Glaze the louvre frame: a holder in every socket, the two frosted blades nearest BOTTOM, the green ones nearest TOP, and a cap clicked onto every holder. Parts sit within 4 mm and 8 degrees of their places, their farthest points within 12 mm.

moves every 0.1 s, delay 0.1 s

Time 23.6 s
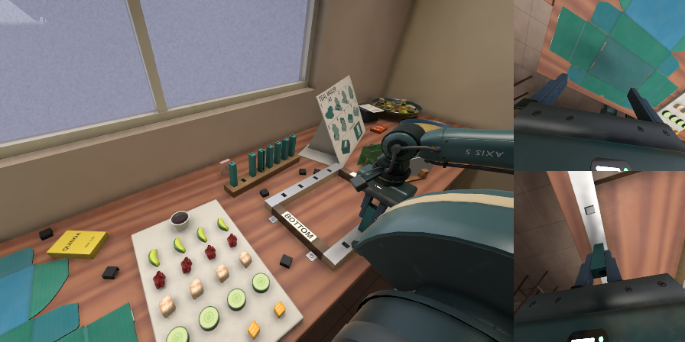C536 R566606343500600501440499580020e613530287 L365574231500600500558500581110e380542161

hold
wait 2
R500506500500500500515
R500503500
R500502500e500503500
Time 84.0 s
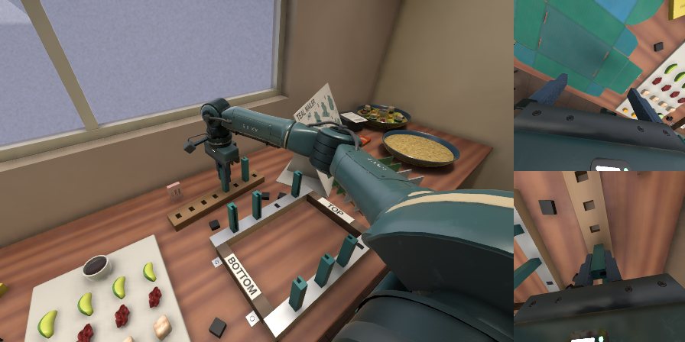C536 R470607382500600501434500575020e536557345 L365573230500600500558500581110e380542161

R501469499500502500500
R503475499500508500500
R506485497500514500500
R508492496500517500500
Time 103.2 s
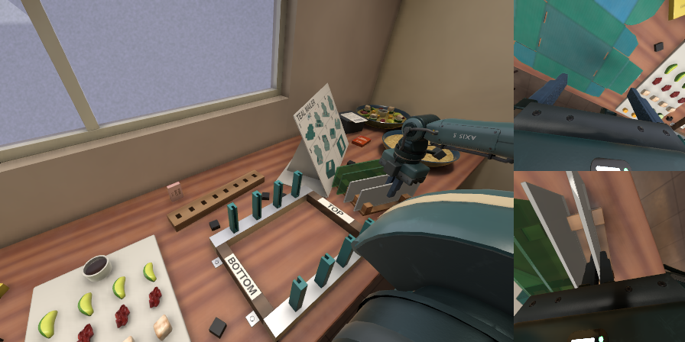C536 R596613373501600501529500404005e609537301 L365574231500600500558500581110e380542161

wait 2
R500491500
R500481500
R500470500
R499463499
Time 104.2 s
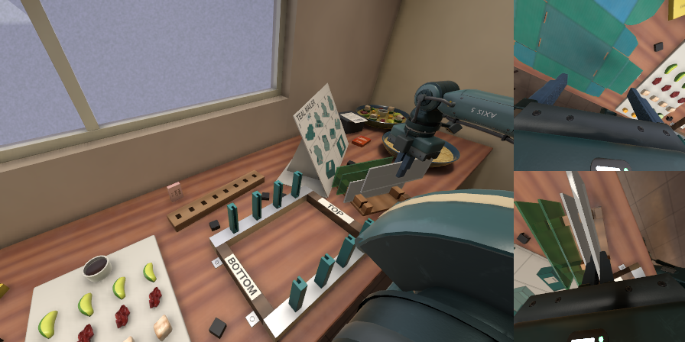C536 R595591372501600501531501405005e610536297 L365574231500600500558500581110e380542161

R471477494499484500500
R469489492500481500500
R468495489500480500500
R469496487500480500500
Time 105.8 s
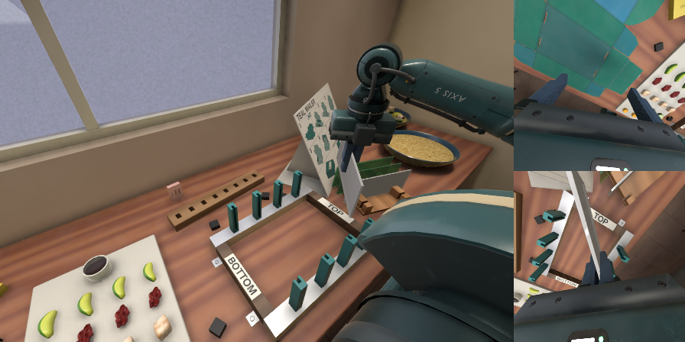C536 R546574350500600502599500486005e606539308 L365574231500600500558500581110e380542161

R471495484499481500500
R471495484499480500500
R470495484500480500500
R471495483500480500500
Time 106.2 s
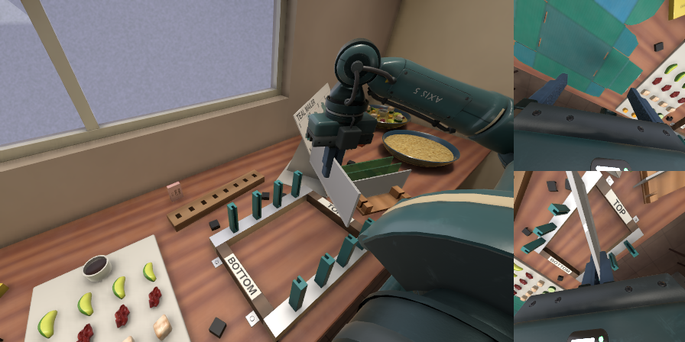C536 R533572343500600501599500515005e600542317 L365574230500600500558500581110e380542161

R471495483500480500500
R471497484500480500500e476505524
R471501484500481500500e475503522
R473506485500482500500
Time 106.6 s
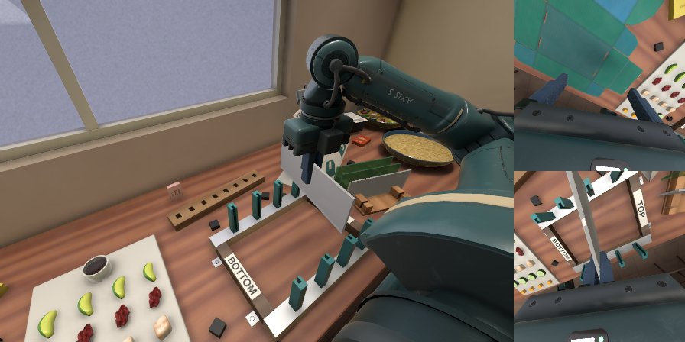C536 R521571336500600502590499543005e590545327 L365574231500600500558500581110e380542161

R482510490500488500500
R492512495499494501500
R498510498
R500506500500500500500
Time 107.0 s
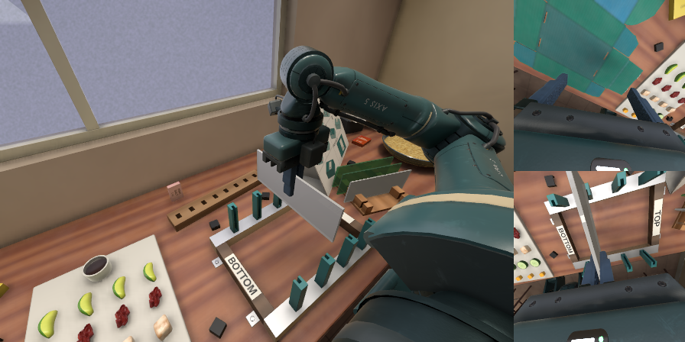C536 R513575331499600501580500559005e584547332 L365574230500600500558500581110e380542161

R500502500
hold
hold
R500508500
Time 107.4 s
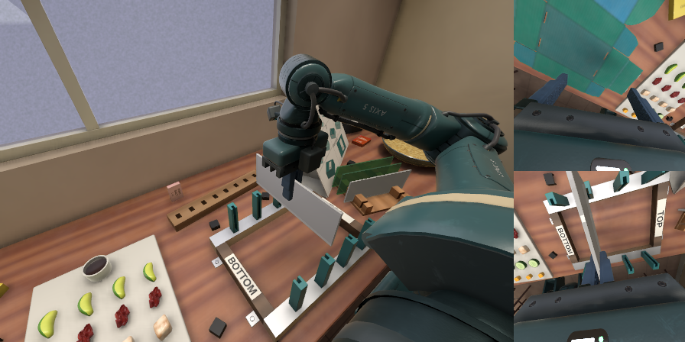C536 R513576331500600501581500559005e584547332 L365574231500600500558500581110e380542161

R500516499
R501520499
R500519500
R500518500
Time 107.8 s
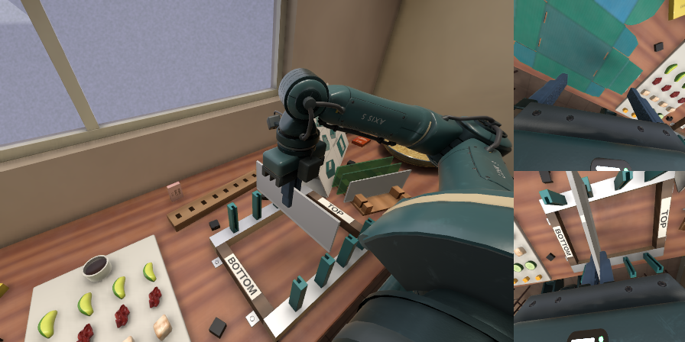C536 R513582331500600501581500559005e585548330 L365574231500600500558500581110e380542161

R500517500
R500521500
R500528500
R500533500
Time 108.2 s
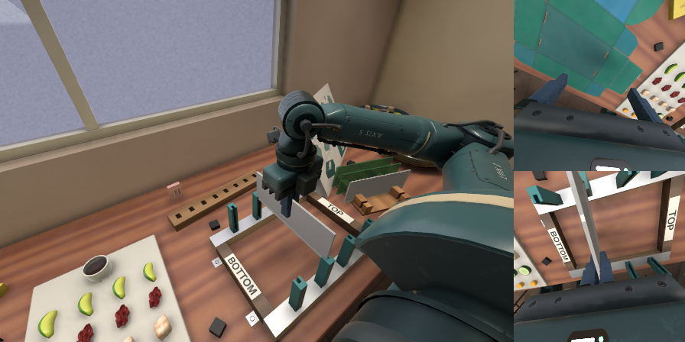C536 R513590331500600501581500559005e587549329 L365574231500600500558500581110e380542161

R499532501
R499526501
R500520501
R500516501
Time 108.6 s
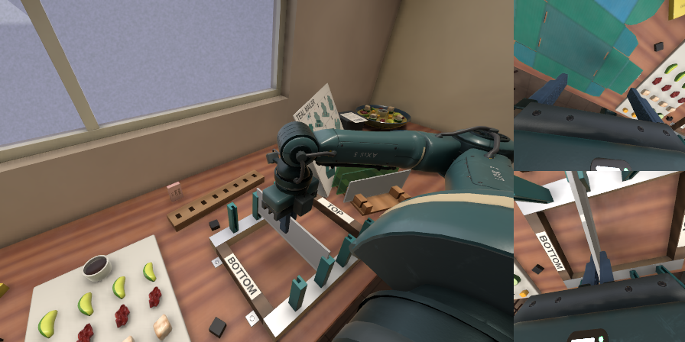C536 R513602331499600501580500559005e588552328 L365574231500600500558500581110e380542161

R500514501
R500510501
R499506501
R499504501
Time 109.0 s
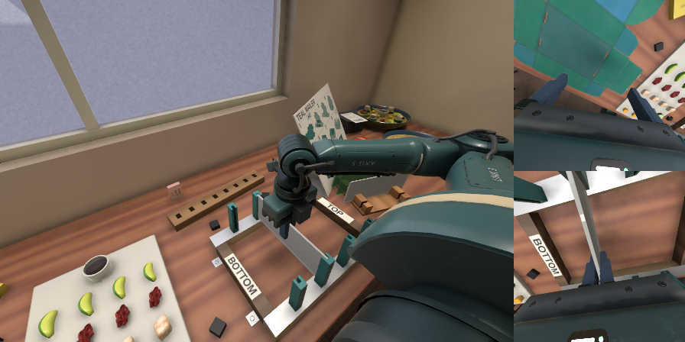C536 R513607331499600501580500560005e589552328 L365574231500600500558500581110e380542161

R500502501
hold
hold
R500502501500500500520
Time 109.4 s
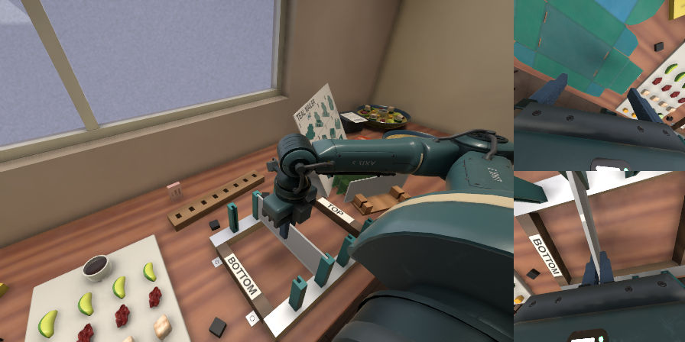C536 R513607331499600501580500560005e589552327 L365574231500600500558500581110e380542161

hold
hold
hold
hold
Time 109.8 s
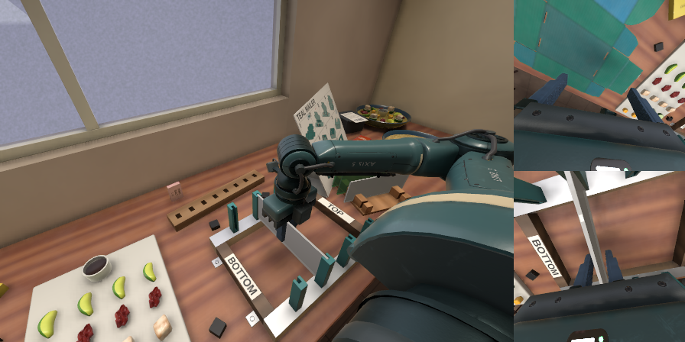C536 R513607331499600501580500560025e589553327 L365574230500600500558500581110e380542161

hold
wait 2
R500497500
R500489500
R500480499
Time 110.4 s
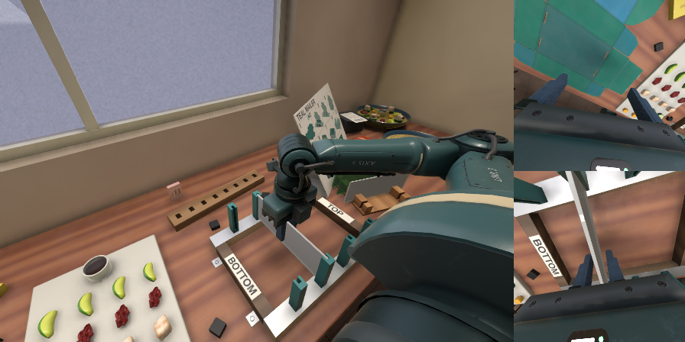C536 R513606331499600501580500560025e589552327 L365574231500600500558500581110e380542161

R500471499
R501467501499499500500
R509475509499495500500
R519486518500491500500
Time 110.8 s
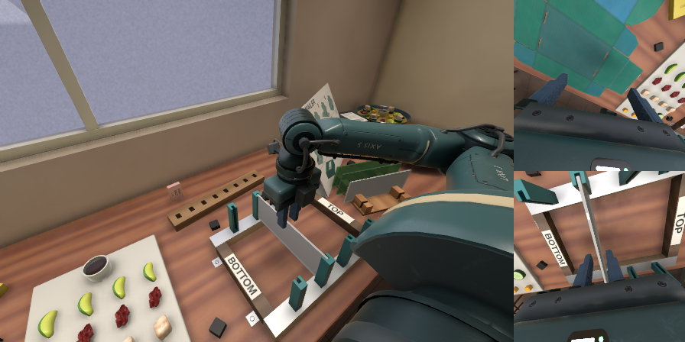C536 R514593332499600501579500562025e590549327 L365574231500600500558500581110e380542161

R530495527500487500500
R538499534500483500500
R541501538500481500500
R541501539500480500500
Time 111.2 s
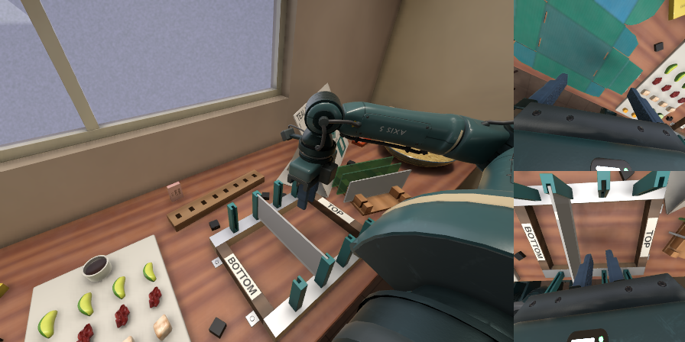C536 R527592344499600501565500576025e597545320 L365574231500600500558500581110e380542161

R541501539500480499500
R542501538500480499500
R542502538501480500500
R542502539501480500500
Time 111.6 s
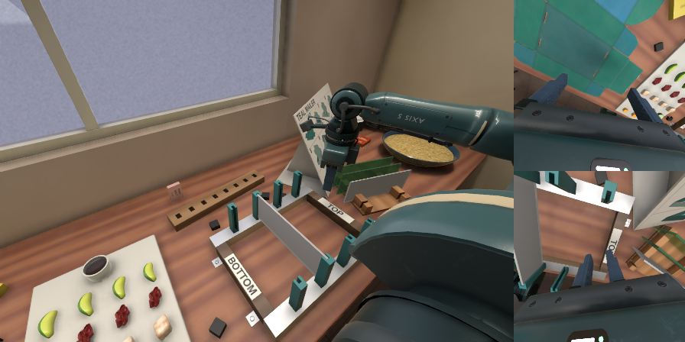C536 R547593362500600500538500593025e603539312 L365574231500600500558500581110e380542161

R541501539501480500500
R540501539500480500500
R541501539500480499500
R541501538501480499500
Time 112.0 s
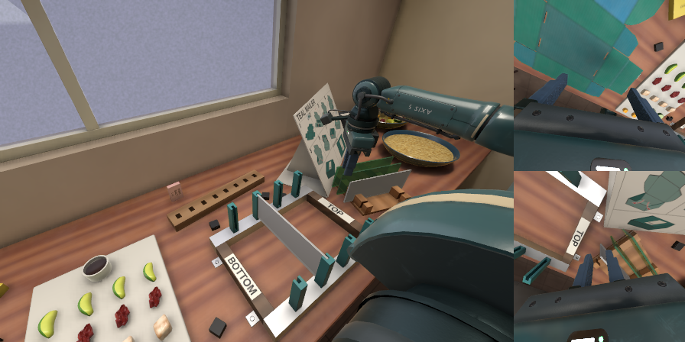C536 R562593377500600500513500599025e603540312 L365574231500600500558500581110e380542161

R540501538501480500500
R540501539501480499500
R536503536501482499500
R530506530500484499500
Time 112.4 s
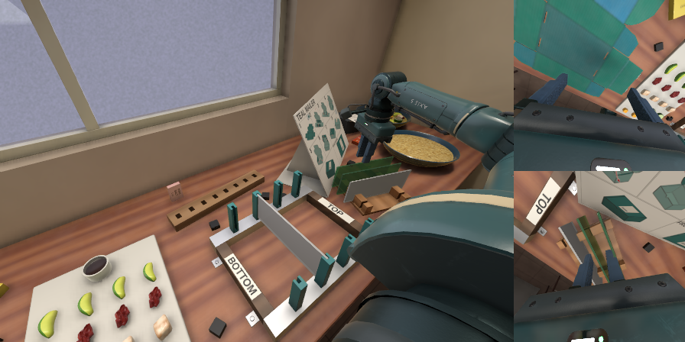C536 R582594395501600501482500598025e596545321 L365574230500600500558500581110e380542161

R519509519500489499500e486507515
R509510510e493502507
R503508505501498500500e498500502
R500506502
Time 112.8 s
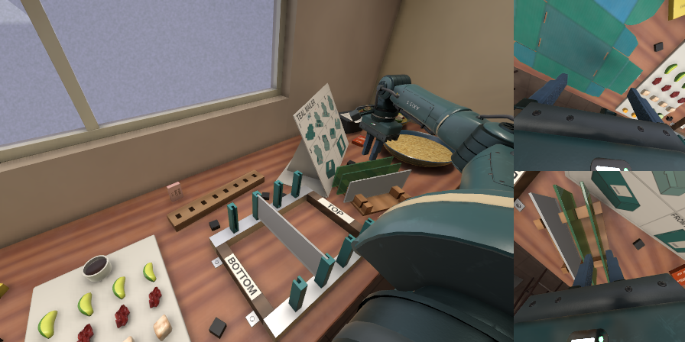C536 R588597400501600500473500596025e592547325 L365574230500600500558500581110e380541161

hold
hold
hold
R499508500
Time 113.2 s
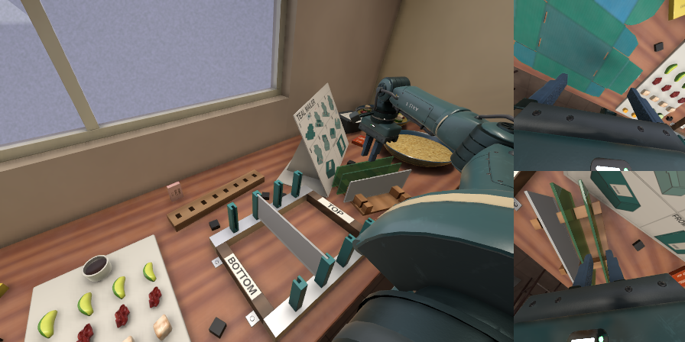C536 R588598400501600501472500596025e592547325 L365574231500600500558500581110e380542161

R499517500
R500526500
R500530500500499500500
R500527500
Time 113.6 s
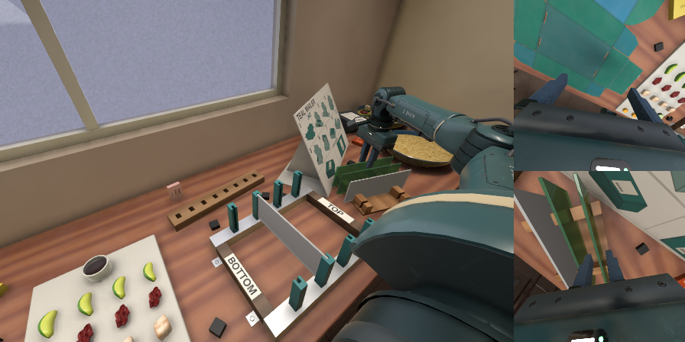C536 R587606400501600500472500596025e592548325 L365574231500600500558500581110e380542161

R500519500500500500500
R500509500
hold
R500500500
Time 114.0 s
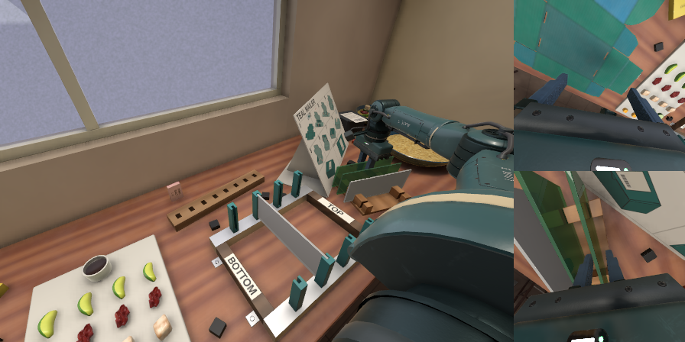C536 R587613400501600500471500596025e592550325 L365574231500600500558500581110e380542161

R500500500500500500476
hold
hold
hold
hold
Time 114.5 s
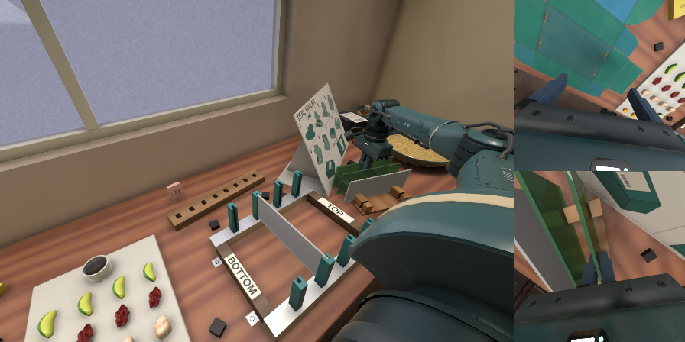C536 R587613400501600500471500596005e592550325 L365574231500600500558500581110e380542161

hold
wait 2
R500491500
R500481500
R500472499
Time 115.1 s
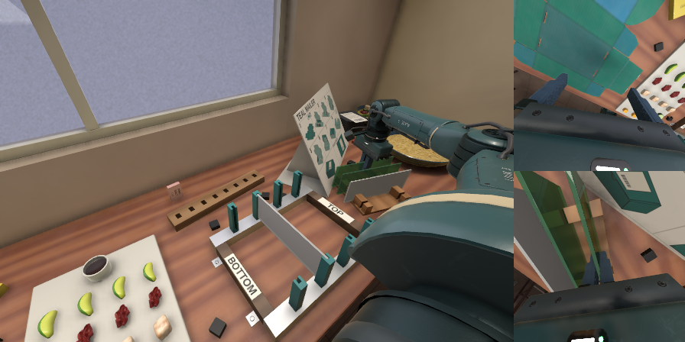C536 R587612400501600500471500596005e592550325 L365573230500600500558500581110e380542161

R500465499
R499456498
R498449497500501500500
R496447492499504500500
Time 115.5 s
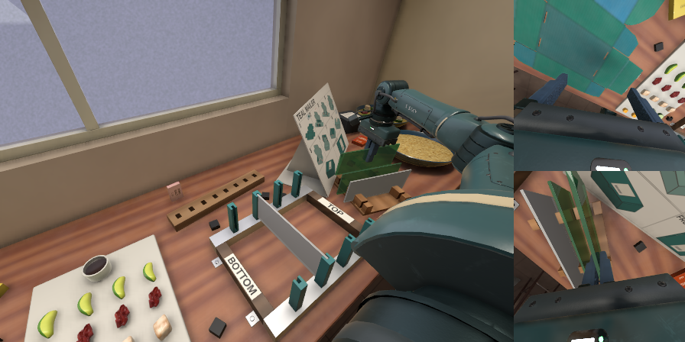C536 R587598400501600501472500596005e593547324 L365573230500600500558500581110e380542161

R494450486499508500500
R490460477500512500500
R488473471500516500500
R485486468500518501500
